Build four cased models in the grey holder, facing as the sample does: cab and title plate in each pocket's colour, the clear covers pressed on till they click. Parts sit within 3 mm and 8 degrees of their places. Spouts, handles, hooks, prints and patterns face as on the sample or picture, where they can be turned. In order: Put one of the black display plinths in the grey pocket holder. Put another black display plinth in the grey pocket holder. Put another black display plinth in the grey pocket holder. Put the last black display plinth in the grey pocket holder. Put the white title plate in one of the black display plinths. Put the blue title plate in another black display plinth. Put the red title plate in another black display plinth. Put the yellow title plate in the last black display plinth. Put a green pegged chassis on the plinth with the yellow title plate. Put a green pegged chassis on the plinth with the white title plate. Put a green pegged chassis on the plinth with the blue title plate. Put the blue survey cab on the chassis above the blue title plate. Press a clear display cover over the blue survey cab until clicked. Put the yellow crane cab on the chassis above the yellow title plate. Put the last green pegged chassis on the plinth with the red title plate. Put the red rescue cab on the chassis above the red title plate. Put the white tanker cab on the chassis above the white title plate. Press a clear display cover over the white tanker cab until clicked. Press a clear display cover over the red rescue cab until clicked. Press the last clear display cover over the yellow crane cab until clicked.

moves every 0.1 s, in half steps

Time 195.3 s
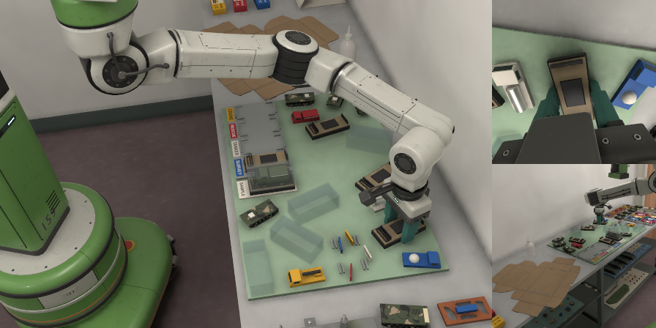C546 R567733423500600500544500410047e514660485

R485460514500502500500e498476526
R468434531500504500500e489462553
R449420550500506500500e477458575
R429432569500510500500e457468596
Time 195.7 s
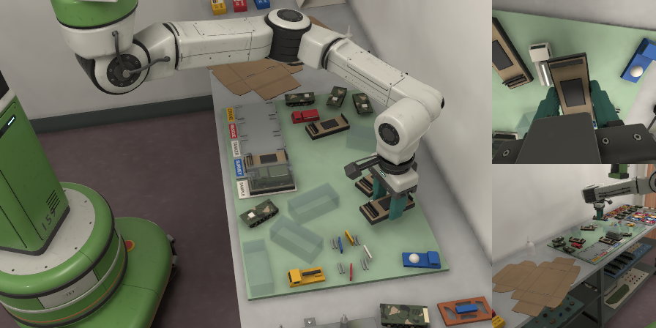C546 R559719432501600500541500409047e512653495

R415454583500512502500e442482602
R409478590500510502500e430490602
R409492590500510502500e423494594
R407498590502512502500e416496589
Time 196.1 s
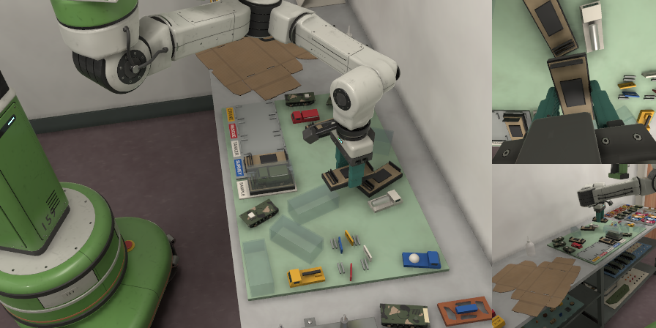C546 R540715451501600500533500406047e497650517

R407500590502512502500e406496585
R407500590500512502500e397494580
R407500590500512502500e390490572
R407500590500512502500e381486567
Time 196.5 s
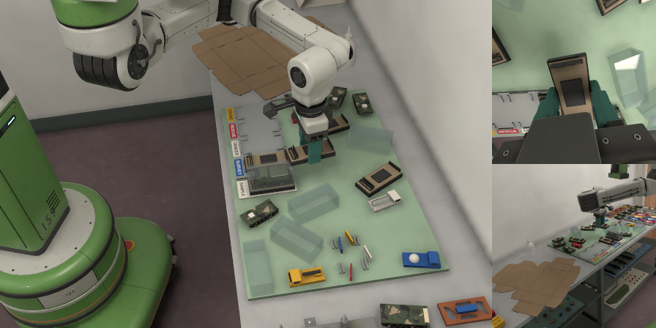C546 R521715470501600500525500403047e475649535

R409500590500510502500e374484558
R409500590500510502500e368482548
R412500584500512500500e366482536
R423504572500510500500e378484524
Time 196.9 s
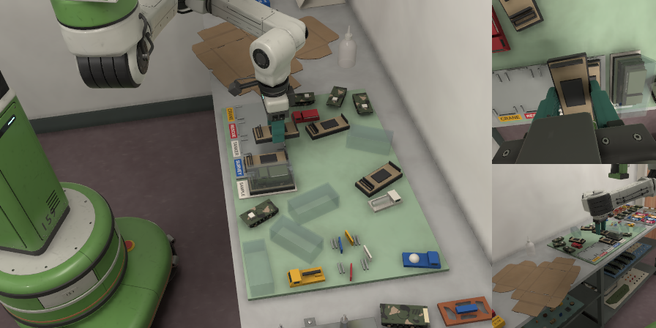C546 R502715488501600500517500401047e447645545

R439514559500508500500e405488510
R461542538
R480562521
R493562507
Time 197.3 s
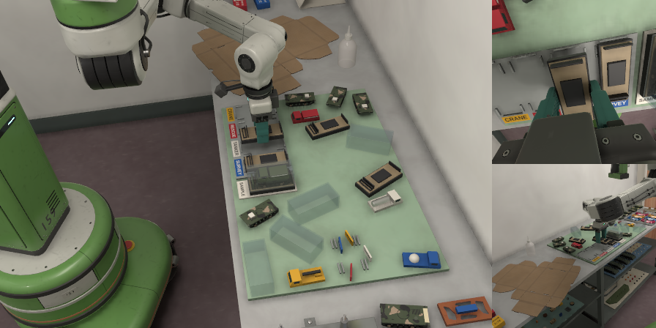C546 R494725496500600500514499401047e432647547

R500546502502500500500
R500524500
hold
R500498500
hold
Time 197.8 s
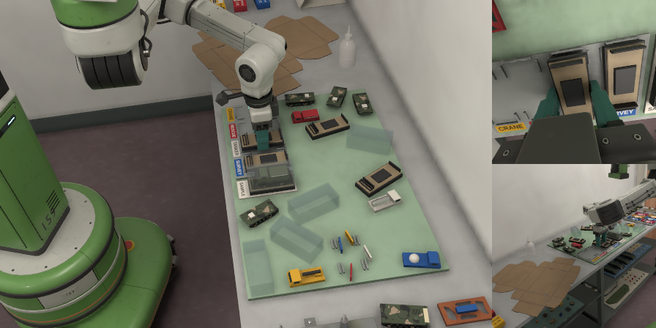C546 R494730496500600500514500401047e432651546

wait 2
R500502500
R502506498498502500500
R502508498
R500508500500500500500
